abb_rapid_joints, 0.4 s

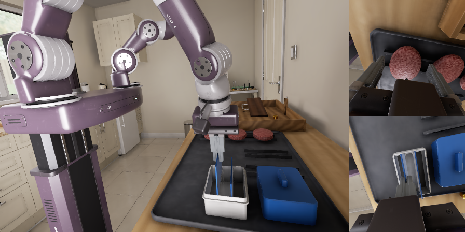R joints -2 27 40 86 29 29 -111, 452 -120 126, 1 24 -97, 100 -5 0, 2. L joints 30 46 26 89 22 28 37, 405 344 60, -1 -21 -98, 100 -4 0, 94. Torso joints 833. Base. Camera 477 -554 330, -28 94 -22, 96 26 -10
T_ROB_R: MoveAbsJ [-2.1,27.2,39.7,85.7,29.4,29.5,-111.2], vmax, fine, tool0;
T_ROB_R: g_MoveTo 2.0;
T_ROB_L: MoveAbsJ [30.2,46.1,25.6,88.7,22.4,27.8,36.9], vmax, fine, tool0;
T_ROB_L: g_MoveTo 94.0;
Set_torso [833.1];
Set_base [0.0,0.0,0.0];

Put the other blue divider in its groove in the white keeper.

T_ROB_R: MoveAbsJ [-3.9,31.4,40.4,83.6,27.6,25.7,-108.6], vmax, fine, tool0;
T_ROB_R: g_MoveTo 0.0;
T_ROB_L: MoveAbsJ [30.4,49.3,26.4,86.4,23.6,26.2,35.4], vmax, fine, tool0;
Set_base [-0.2,-0.2,0.0];
